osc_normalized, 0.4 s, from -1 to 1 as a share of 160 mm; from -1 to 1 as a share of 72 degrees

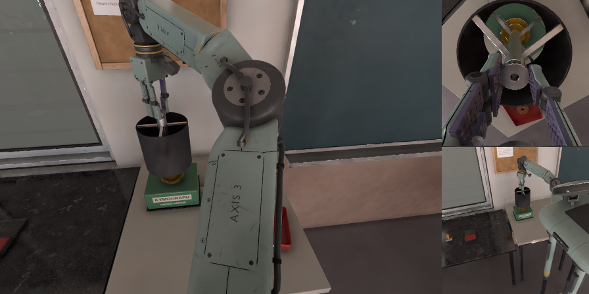R 813 -22 350, 1 1 -100, 65 -76 0, 29. Base. Camera 239 -26 614, 77 -24 -59, -30 -95 0

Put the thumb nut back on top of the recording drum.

[0.002, 0.003, -0.001, -0.006, -0.001, 0.280, 0.35, 0.000, 0.000, 0.000]
